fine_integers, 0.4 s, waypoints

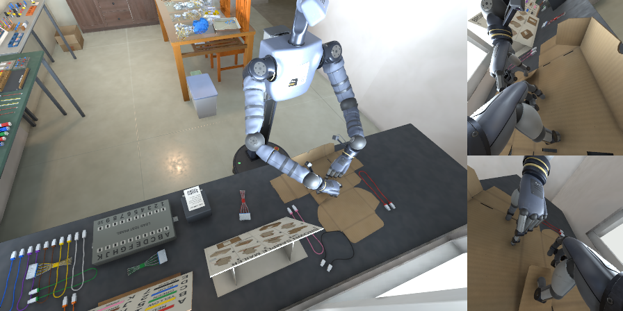R 611 -51 32, 8 23 -97, 34 91 25, 32, tips 16 14 107, 16 78 108, 6 44 75, -10 40 66, -22 39 60. L 526 46 16, 2 -1 -100, -34 94 -1, 54, tips 16 3 124, 15 -89 125, 6 -44 73, -10 -40 65, -22 -39 59. Base. Camera 848 -732 1012, -54 28 -80, 44 90 2
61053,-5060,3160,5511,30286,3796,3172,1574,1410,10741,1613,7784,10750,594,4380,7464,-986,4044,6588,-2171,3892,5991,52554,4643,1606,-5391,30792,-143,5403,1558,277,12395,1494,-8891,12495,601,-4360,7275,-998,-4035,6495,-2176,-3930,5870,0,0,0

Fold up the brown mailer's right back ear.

61294,-4039,1359,5526,30318,3701,3068,1498,1508,10641,1591,7768,10703,596,4381,7473,-1066,4044,6609,-2100,3892,5974,52195,5138,-1004,-5376,30950,48,3928,1515,-254,12483,1549,-9082,12527,602,-4361,7286,-1014,-4038,6454,-2152,-3932,5873,0,0,0
